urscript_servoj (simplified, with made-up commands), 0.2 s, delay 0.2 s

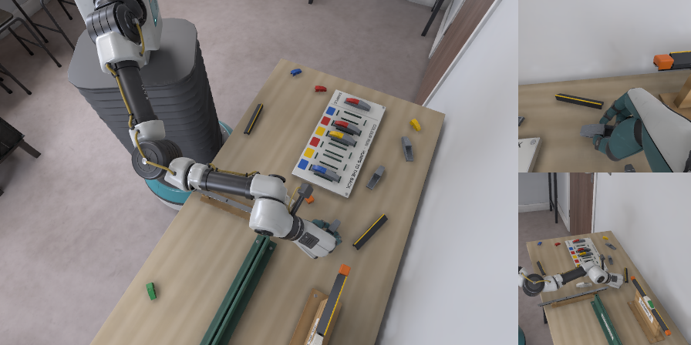R joints 24 57 70 60 -44 46, 560 -634 40, 49 39 -78, 62 -79 -1, 9, tips 15 29 124, 16 61 125, 6 44 68, -10 40 60, -21 40 54. Torso joints 241. Base. Camera 387 -846 825, -1 45 -89, 100 -5 -4
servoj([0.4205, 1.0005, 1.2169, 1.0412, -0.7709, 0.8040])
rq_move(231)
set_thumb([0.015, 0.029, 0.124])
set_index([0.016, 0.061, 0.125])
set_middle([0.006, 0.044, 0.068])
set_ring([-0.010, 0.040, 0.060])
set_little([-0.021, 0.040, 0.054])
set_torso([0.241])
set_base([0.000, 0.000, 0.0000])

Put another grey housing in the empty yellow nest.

servoj([0.3500, 0.8775, 1.5645, 0.3662, -1.0600, 1.5786])
rq_move(255)
set_thumb([0.016, 0.039, 0.121])
set_index([0.017, 0.052, 0.122])
set_middle([0.006, 0.044, 0.064])
set_ring([-0.010, 0.041, 0.058])
set_little([-0.021, 0.041, 0.051])
